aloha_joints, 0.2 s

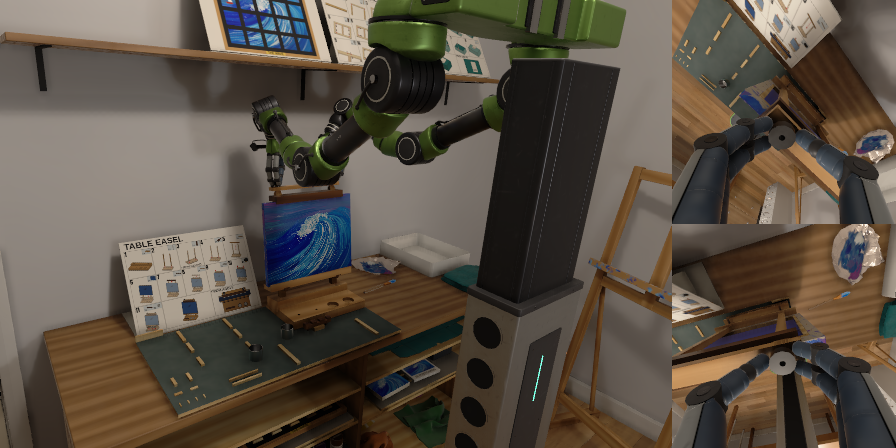R joints -3 55 55 40 -104 118, 727 -115 459, -14 -2 -99, -16 -99 4, 25, tips 0 -24 144, 12 17 146, -12 18 146. L joints -6 49 67 26 -92 146, 729 105 459, -15 1 -99, 65 -75 -10, 24, tips 0 21 144, 12 -21 147, -12 -20 146. Torso joints 805. Base. Camera -545 857 773, 75 -59 -29, -61 -79 6
[-0.102, 0.863, 1.166, 0.458, -1.613, 2.552, 0.19, 0.000, 0.021, 0.144, 0.012, -0.021, 0.147, -0.012, -0.020, 0.146, -0.059, 0.960, 0.965, 0.696, -1.815, 2.052, 0.19, 0.000, -0.024, 0.144, 0.012, 0.017, 0.146, -0.012, 0.018, 0.146, 0.805, 0.000, 0.000, 0.000]

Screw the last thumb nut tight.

[-0.136, 0.824, 1.248, 0.243, -1.540, 2.865, 0.14, 0.000, 0.014, 0.142, 0.012, -0.014, 0.145, -0.012, -0.014, 0.145, -0.054, 1.060, 0.754, 0.766, -1.951, 1.717, 0.03, 0.000, -0.002, 0.135, 0.012, -0.001, 0.139, -0.012, 0.001, 0.139, 0.805, 0.000, 0.000, 0.000]
